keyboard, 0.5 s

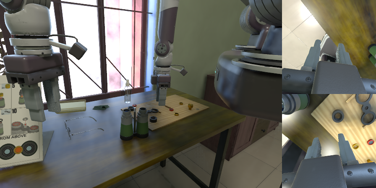R 93 258 658, 1 100 0, -11 0 99, 40. L -205 157 323, 0 100 0, 23 0 97, 36. Base. Camera 382, 1 33 94, 100 -3 0

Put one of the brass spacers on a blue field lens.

R> d70 f51 w68
